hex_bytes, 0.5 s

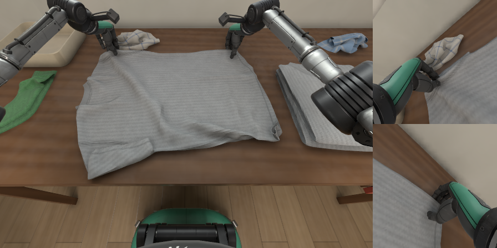R 186 380 606, 0 100 4, -10 -4 99, 40, tips 15 19 124, 21 74 125, 4 74 125, -13 75 122, -28 77 109. L -283 357 576, 0 100 8, -2 8 -100, 0, tips 15 -38 125, 21 -53 126, 8 -52 126, -12 -47 122, -28 -49 109. Base. Head 0 45. Camera 1198, 0 84 54, 100 0 0

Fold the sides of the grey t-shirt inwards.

8007F8832800800800969800800800800800800800800800800800800800800800800800800800800800FFF800800800800800800800800800800800800800800800800800800800800
